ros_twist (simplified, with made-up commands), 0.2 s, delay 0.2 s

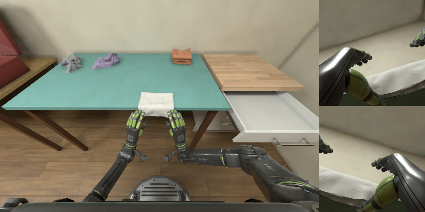R 442 -50 770, 89 41 17, -16 -7 99, 96, tips 15 -10 123, 21 102 125, 4 104 125, -13 104 121, -28 103 103. L 441 86 767, 89 -42 16, 15 -6 -99, 96, tips 15 11 123, 21 -104 125, 4 -104 125, -13 -104 122, -28 -103 103. Base. Head 0 48. Camera 99 0 1250, 67 0 -74, 0 -100 0

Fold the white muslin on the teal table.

right_twist: {linear: {x: 0.037, y: 0.002, z: 0.000}, angular: {x: 0.00, y: 0.00, z: 0.00}}
right_gripper: {position: 0.096}
right_thumb: {thumb_x: 0.000, thumb_y: 0.000, thumb_z: 0.000}
right_index: {index_x: 0.000, index_y: 0.000, index_z: 0.000}
right_middle: {middle_x: 0.000, middle_y: 0.000, middle_z: 0.000}
right_ring: {ring_x: 0.000, ring_y: 0.000, ring_z: 0.000}
right_little: {little_x: 0.000, little_y: 0.000, little_z: 0.000}
left_twist: {linear: {x: 0.032, y: -0.002, z: 0.000}, angular: {x: 0.00, y: 0.00, z: 0.00}}
left_gripper: {position: 0.096}
left_thumb: {thumb_x: 0.000, thumb_y: 0.000, thumb_z: 0.000}
left_index: {index_x: 0.000, index_y: 0.000, index_z: 0.000}
left_middle: {middle_x: 0.000, middle_y: 0.000, middle_z: 0.000}
left_ring: {ring_x: 0.000, ring_y: 0.000, ring_z: 0.000}
left_little: {little_x: 0.000, little_y: 0.000, little_z: 0.000}
cmd_vel: {linear: {x: 0.000, y: 0.000}, angular: {z: 0.00}}
head: {pan: 0.00, tilt: 0.00}
